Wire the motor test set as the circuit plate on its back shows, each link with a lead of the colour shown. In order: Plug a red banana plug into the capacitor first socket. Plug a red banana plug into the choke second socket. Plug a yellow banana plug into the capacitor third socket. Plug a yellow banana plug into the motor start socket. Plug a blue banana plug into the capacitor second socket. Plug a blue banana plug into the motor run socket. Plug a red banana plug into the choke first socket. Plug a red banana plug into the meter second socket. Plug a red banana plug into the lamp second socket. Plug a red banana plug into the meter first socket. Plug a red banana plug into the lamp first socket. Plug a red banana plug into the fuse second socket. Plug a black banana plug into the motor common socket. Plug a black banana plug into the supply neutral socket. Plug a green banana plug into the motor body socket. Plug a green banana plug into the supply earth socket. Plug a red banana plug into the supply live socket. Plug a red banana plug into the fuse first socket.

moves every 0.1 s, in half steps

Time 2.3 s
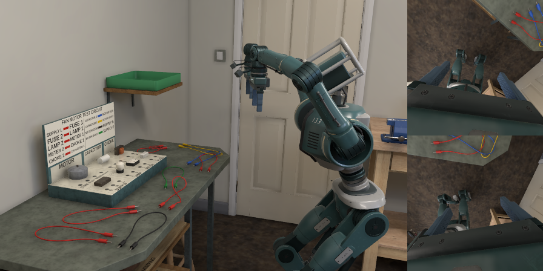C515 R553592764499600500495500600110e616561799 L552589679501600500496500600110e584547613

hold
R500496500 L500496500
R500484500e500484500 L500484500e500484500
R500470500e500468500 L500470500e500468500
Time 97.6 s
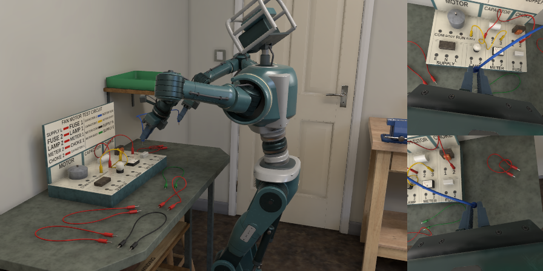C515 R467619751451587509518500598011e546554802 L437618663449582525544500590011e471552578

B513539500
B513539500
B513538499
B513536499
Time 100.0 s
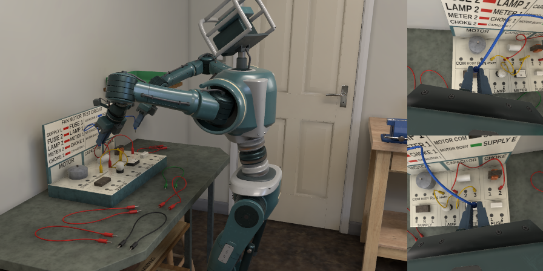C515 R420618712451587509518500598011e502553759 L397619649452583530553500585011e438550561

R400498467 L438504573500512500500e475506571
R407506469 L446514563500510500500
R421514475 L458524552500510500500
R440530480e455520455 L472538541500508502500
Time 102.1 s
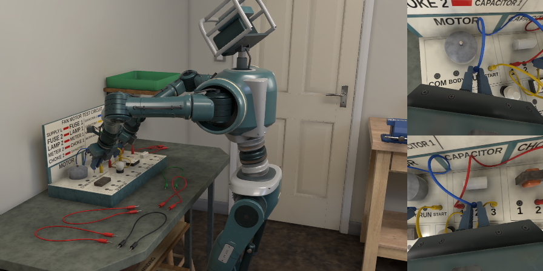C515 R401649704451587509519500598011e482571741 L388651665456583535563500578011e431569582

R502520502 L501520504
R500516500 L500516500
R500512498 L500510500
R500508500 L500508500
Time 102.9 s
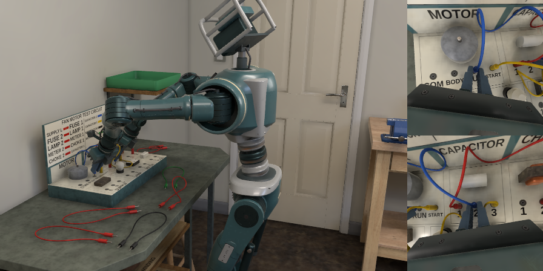C515 R401653704451586509519500598011e482573741 L388655666456583535563501578011e431572584

R500506500 L500506500
R500504500
hold
hold
L500510500
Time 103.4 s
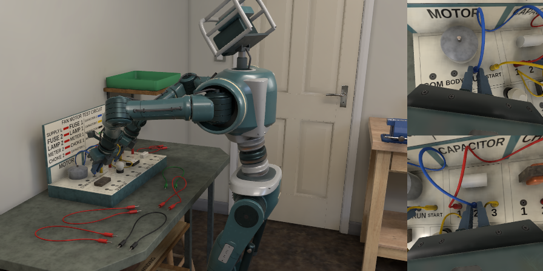C515 R401653704451586509519500598011e482574741 L388655666456583535563501578011e431573584

L500518500
L500522500
L500522500e500508508
L500526500e500508510
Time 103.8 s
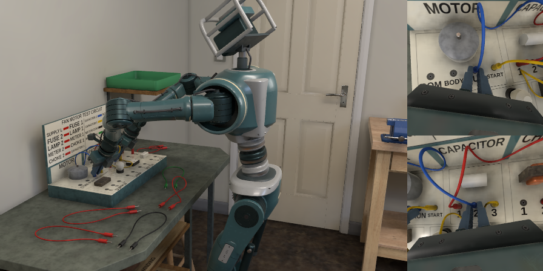C515 R401653704450586509519500598011e482574741 L388658666455582535563501578011e431574584

L500528500
hold
L500526500498500498500
hold
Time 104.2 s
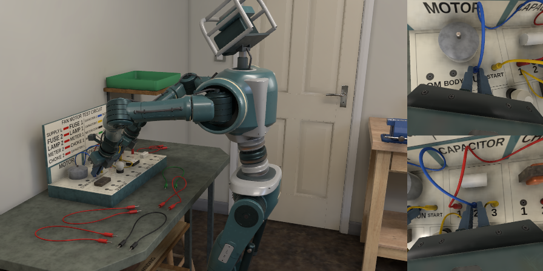C515 R401653704450586509519500598011e481574741 L388658666455582536563501578011e431574585

hold
R500510500 L500516500
R500518498 L500506500
R500524500 L500500500
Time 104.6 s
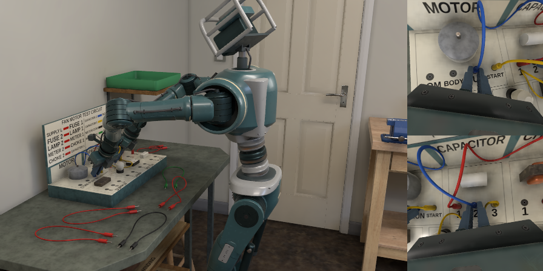C515 R401655704450586509519500598011e481575741 L388658666455582535563501578011e431574585

R500526500e494508491 L500496500
R500528500
R500532500
R500532500 L502494500
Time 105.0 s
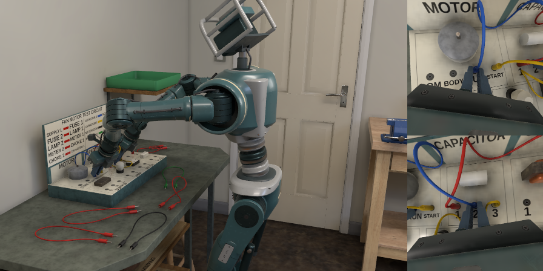C515 R401656704450586510519500598011e481575740 L387658666455582535563501578011e431574585

hold
hold
R500516500
R500506500
R500500500
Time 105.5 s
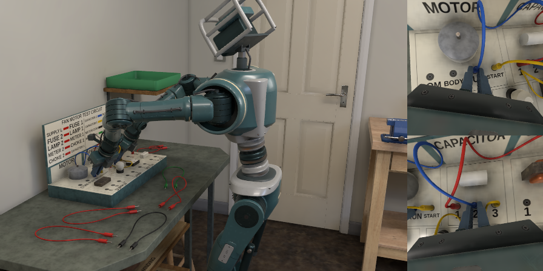C515 R401656704450586509519500598011e481575740 L387658666455582535563501578011e431574585

R500496498
hold
R500494498
hold
hold
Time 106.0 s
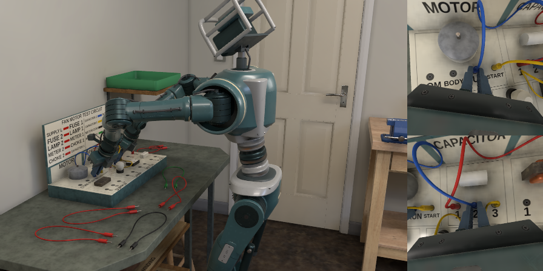C515 R401656704451587509519500598011e481575740 L387658666456583535563501578011e431574585

R500496498500500500515 L502496500500500500515
hold
L500496498
hold
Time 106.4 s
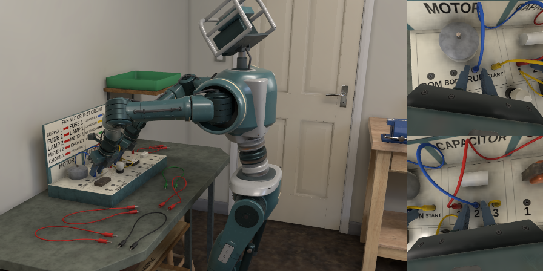C515 R401656703451587509519500598026e481575740 L388658665456583535563501578026e431574584

hold
hold
R502496502 L502496500
R506488501 L505488497
R514470499 L512472491
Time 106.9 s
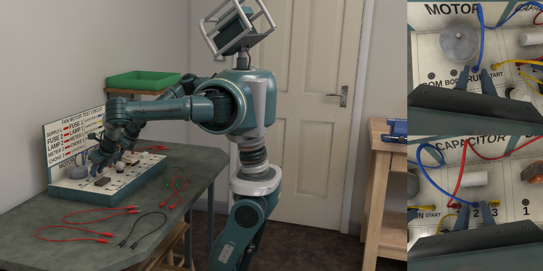C515 R401655704451587509519500598026e481574740 L388657665456583535563501578026e431573584

R522452497 L519454484
R534440499 L527438474500498498500
R546432504500500498500e526448533 L535432464497494497500e509446455
R559430509499500496500e535444539 L541428454497492495500e513442448
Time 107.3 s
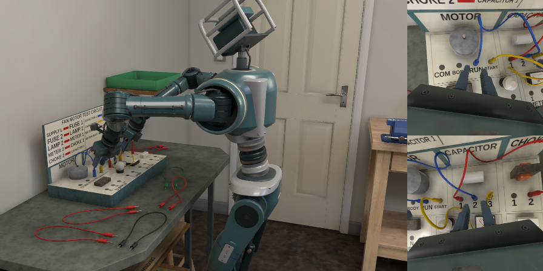C515 R408643704451587509519500598026e485566746 L393645660456583533561501579026e432565576

R571430515499500494500e547448545 L547426443496490493500e518444443
R582432519499500494500e558452551 L551428433496486491500
R587434524498500492500 L556432428494484489500
R590440525498500492500 L560438427493484487500
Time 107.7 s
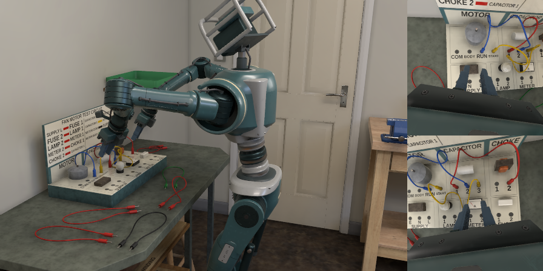C515 R424628708454589508518500598026e497556756 L404629647458587527554500584026e437554562

R590450525498498492500 L560446427493484487500
R577462522 L551456435494484489500
R552474515499500494500 L537470455496488493500
R528486508 L521486475497494497500
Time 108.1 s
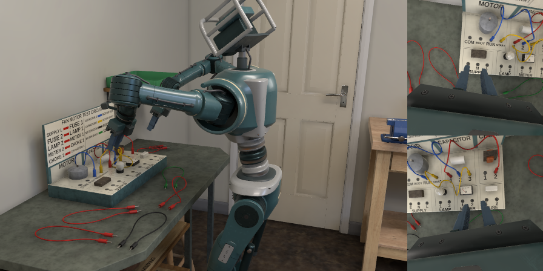C515 R440620712457590507518500598026e510552764 L414620634461590520545500589026e443550551

R511496504 Le505490497
hold
hold
hold
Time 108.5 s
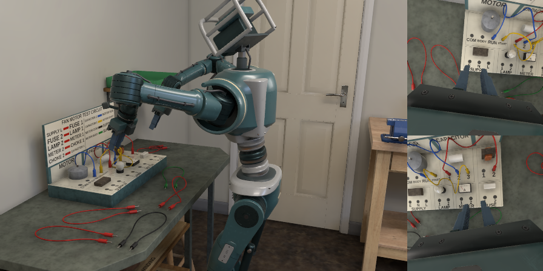C515 R441619713458591507518500598026e512552764 L415619633462591519544500590026e444549550

B500499500
B500496498
B500492496
B500488495
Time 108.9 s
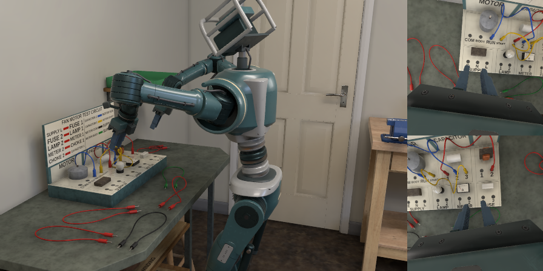C515 R442619715459591508519500598026e513552766 L416619636462591519545500589026e444549552

B500484493
B500480491
B500477489
B500474488
